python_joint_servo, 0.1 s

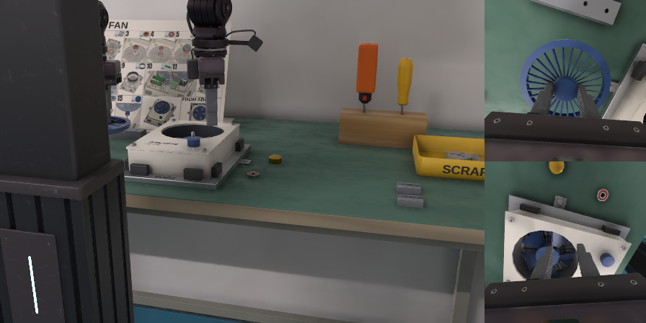R joints 66 32 -108 112 -68 -31 57, 297 -92 100, 0 0 -100, -94 -34 0, 36. L joints -23 6 -14 114 14 -90 11, 324 178 77, 0 0 -100, 18 -98 0, 37. Torso joints 890. Base. Camera -676 -403 337, 92 24 -31, 25 -97 0
right.servo_j([1.144, 0.555, -1.882, 1.952, -1.187, -0.536, 0.999])
right.gripper.move(0.036)
left.servo_j([-0.405, 0.101, -0.236, 1.983, 0.248, -1.563, 0.190])
left.gripper.move(0.037)
torso.move(0.890)
base.move(0.000, 0.000, 0.000)

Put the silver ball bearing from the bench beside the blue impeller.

right.servo_j([1.125, 0.730, -1.930, 2.061, -1.113, -0.596, 0.902])
left.gripper.move(0.027)
